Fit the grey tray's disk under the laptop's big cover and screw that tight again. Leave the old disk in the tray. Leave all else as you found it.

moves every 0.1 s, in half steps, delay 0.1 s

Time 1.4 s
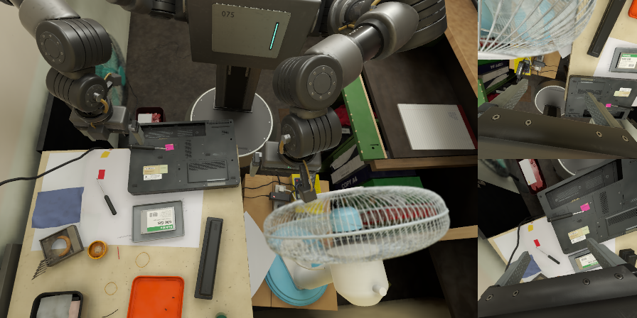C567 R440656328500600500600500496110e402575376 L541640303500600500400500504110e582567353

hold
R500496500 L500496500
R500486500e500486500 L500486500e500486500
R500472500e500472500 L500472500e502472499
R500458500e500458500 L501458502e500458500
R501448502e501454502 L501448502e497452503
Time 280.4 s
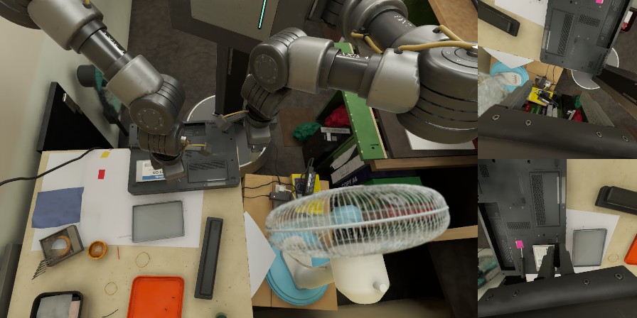C567 R477668312500600500513500401010e436563344 L526651329499600500488500599092e576557304

R500506500500630500500
R499506498500632500500
R497506499500630500500
R497506499500628500500
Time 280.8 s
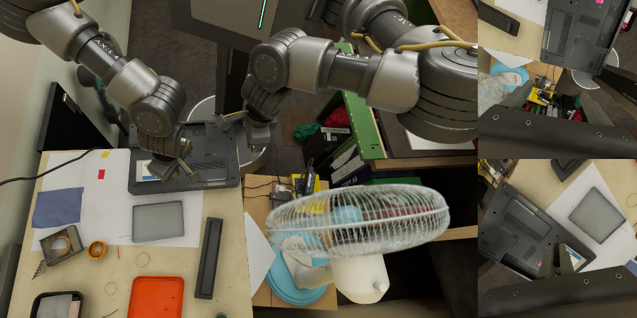C567 R477668312500600500431500428010e432570342 L526651329499600500488500599092e576557304

R498506501500630500500
R500506500500632500500
R500506500500630500500e494528496
R500506500500630500500e497508499
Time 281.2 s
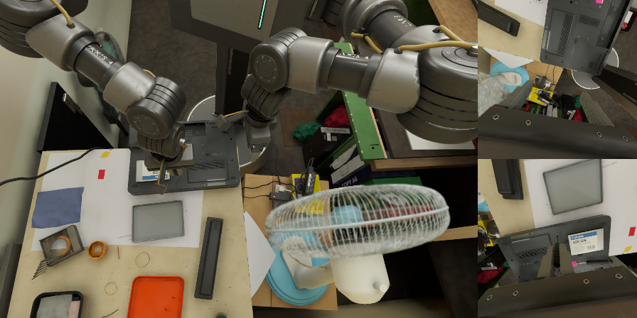C567 R477668312500600500400500508010e429576342 L526651329499600500488500599092e576557304

R498506501500632500500
R498506501500630500500e502502499
R497506499500630500500
R500506500501630502500e506496499
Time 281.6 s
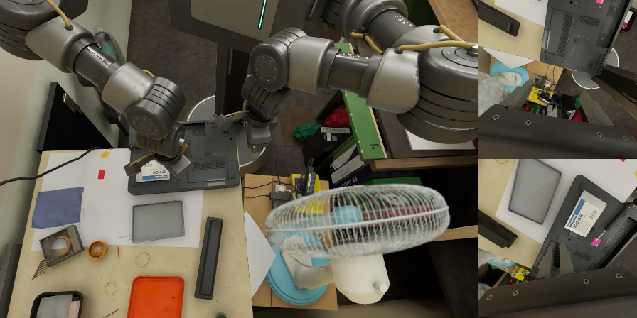C567 R477668312501600500444500583010e428576342 L526651329499600500488500599092e576557304

R500506500501632502500
R500506500501630502500e506494499
R498506501500630500500
R498506501500632500500e500498500
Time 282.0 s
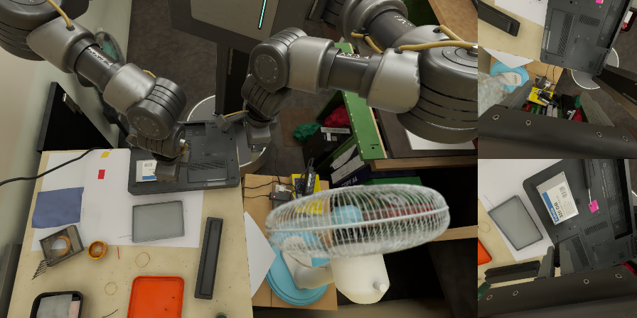C567 R477668312500600500530500595010e429576342 L526651329499600500488500599092e576557304

R498506501500630500500e502502499
R498506501500630500500e506496499
R500506500501624502500
R500506500501586502500
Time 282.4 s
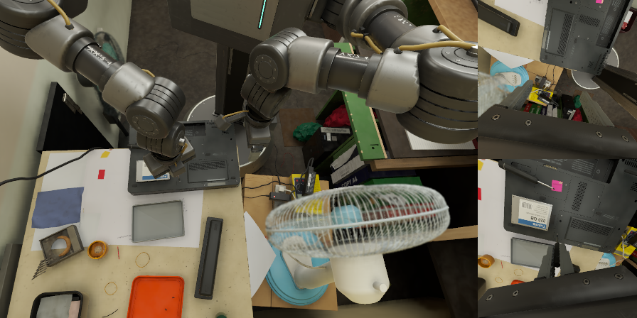C567 R477668312500600500593500536010e429576342 L526651329499600500488500599092e576557304

R498506501500538500500
R498506501e498498501
hold
hold
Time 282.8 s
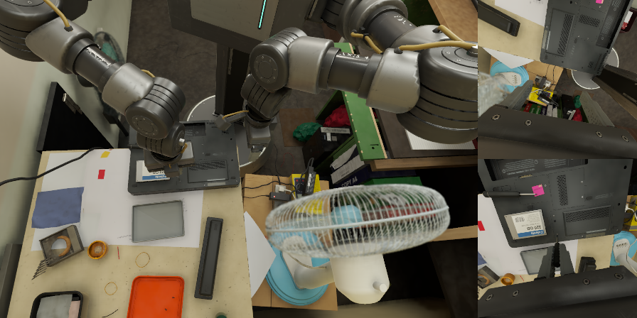C567 R477668312500600500598500520010e428577342 L526651329499600500488500599092e576557304

hold
R500500500
R500494500500492500500
R500492500500450500500
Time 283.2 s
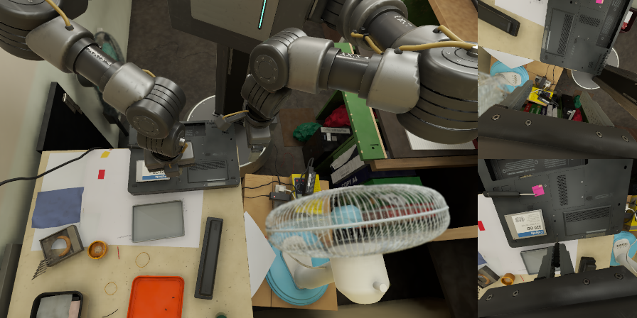C567 R477668312500600500598500521010e429576342 L526651329499600500488500599092e576557304

R500494500500404500500
R500498500501378502500e514470502
R500500500500372500500
R500500500500372500500
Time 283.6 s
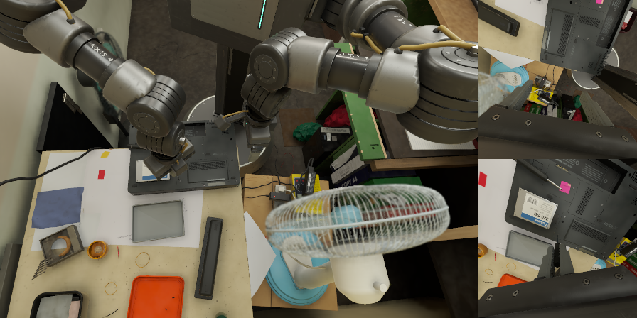C567 R477667312500600500556500583010e431571342 L526651329499600500488500599092e576557304

R500500500500372500500e515472504
R500498500500372500500
R500498500500372500500e520466506
R500500500500370500500
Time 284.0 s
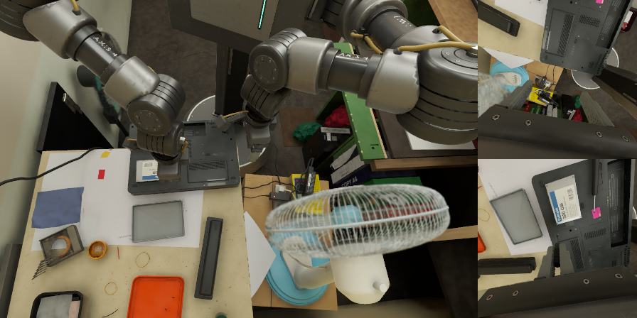C567 R477667312500600500481500598010e433567343 L526651329499600500488500599092e576557304

R499500498500372500500
R500500500500372500500
R500500500500374500500e511484504
R501500502500374500500e500500500
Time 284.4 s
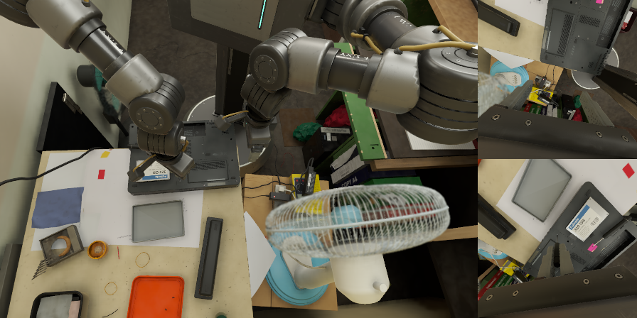C567 R477667312500600500411500546010e437561344 L526651329499600500488500599092e576557304

R500498500500370500500
R500500500500372500500e498500501
R500500500500372500500e500500500
R501500502502372499500e497502499
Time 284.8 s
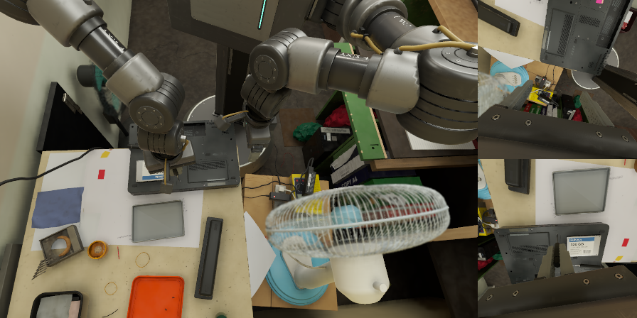C567 R477667312500600500408500460010e438560344 L526651329499600500488500599092e576557304

R500498500500370500500e500500500
R500500500500372500500
R501500502500372500500e500502500
R501500502502370499500
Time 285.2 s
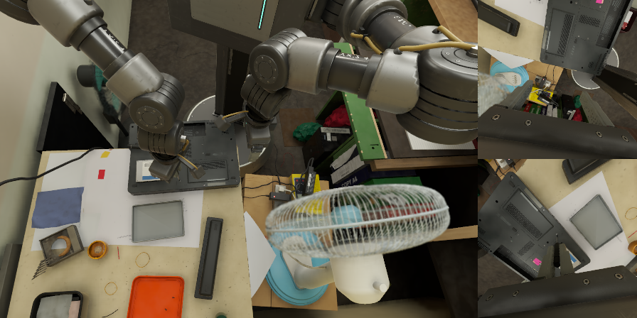C567 R477667312500600500475500403010e438560344 L526651329499600500488500599092e576557304

R499504503502380499500e497508497
R497506499500420500500
R500510500
hold
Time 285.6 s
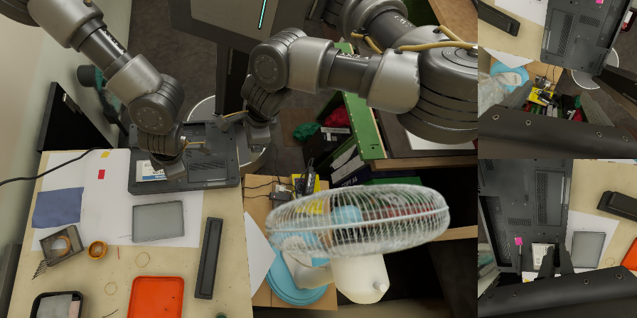C567 R477668312500600500541500409010e438561344 L526651329499600500488500599092e576557304

R500506500500500500500
hold
hold
R500506500500550500500
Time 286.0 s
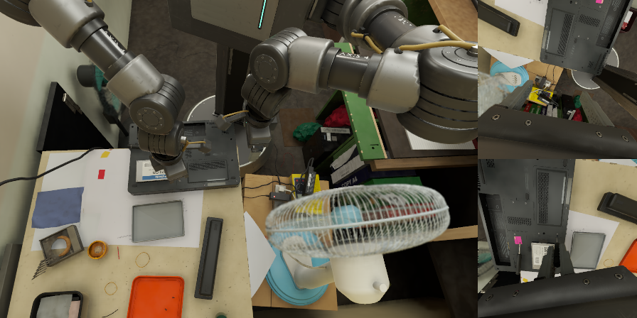C567 R477668312500600500542500409010e438561344 L526651329499600500488500599092e576557304

R502508499500600500500
R502508499500628500500
R502508499499630498500
R500506500499630498500
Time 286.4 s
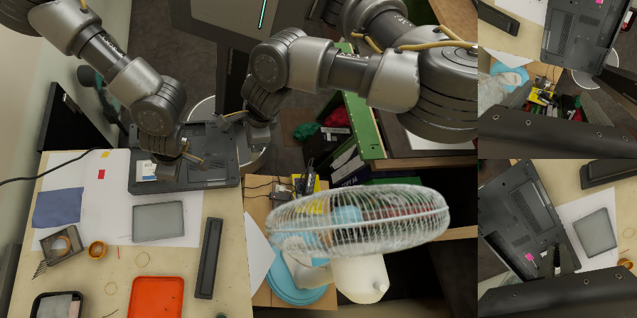C567 R477668312500600500468500405010e434566343 L526651329499600500488500599092e576557304

R500506500500630500500
R499506498500630500500
R497506499500632500500
R497506499499632498500e481532497
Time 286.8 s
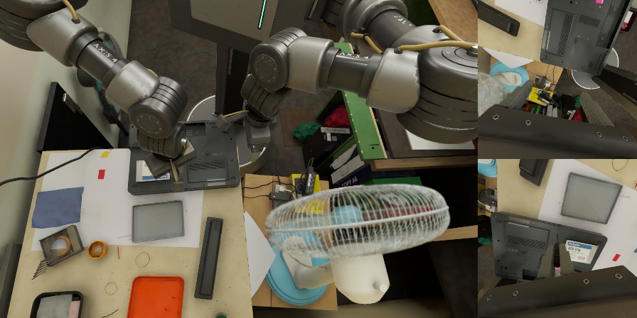C567 R477668312500600500406500467010e431573342 L526651329499600500488500599092e576557304

R498506501500630500500
R498506501500630500500e497510499
R500506500500632500500
R500506500500630500500e500500500
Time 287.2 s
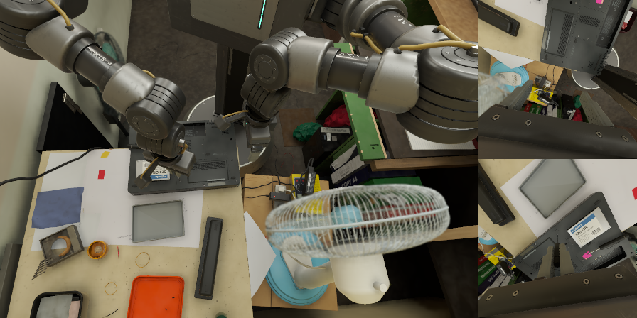C567 R477668312500600500415500553010e429576342 L526651329499600500488500599092e576557304

R500506500501630502500e504502498
R498506501500632500500e506494499
R498506501500632500500
R498506501500628500500e500502500
